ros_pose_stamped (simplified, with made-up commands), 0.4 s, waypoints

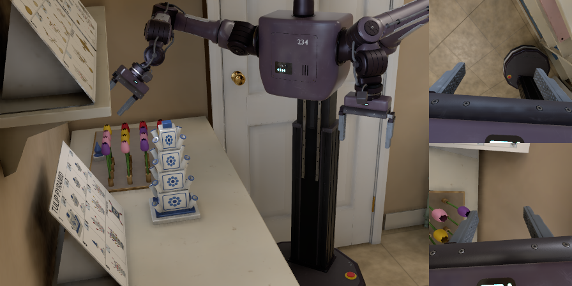R 554 -448 322, 60 -45 -67, 57 -35 74, 72. L 445 335 298, 0 0 -100, 0 -100 0, 110. Base. Camera 1726 662 852, -78 -48 -40, -51 86 -5
right_pose: {position: {x: 0.5544, y: -0.4481, z: 0.3217}, orientation: {x: 0.804, y: 0.433, z: 0.171, w: 0.371}}
right_gripper: {position: 0.0718}
left_pose: {position: {x: 0.4447, y: 0.3347, z: 0.2978}, orientation: {x: 1.000, y: 0.000, z: -0.001, w: 0.001}}
left_gripper: {position: 0.1100}
base: {forward: 0.0000, left: 0.0000, turn_left: 0.000}

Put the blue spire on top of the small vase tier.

right_pose: {position: {x: 0.5605, y: -0.5853, z: 0.2529}, orientation: {x: 0.869, y: 0.230, z: 0.247, w: 0.362}}
left_pose: {position: {x: 0.4443, y: 0.3331, z: 0.2983}, orientation: {x: 1.000, y: 0.000, z: -0.001, w: 0.000}}
base: {forward: 0.0000, left: -0.0001, turn_left: 0.000}
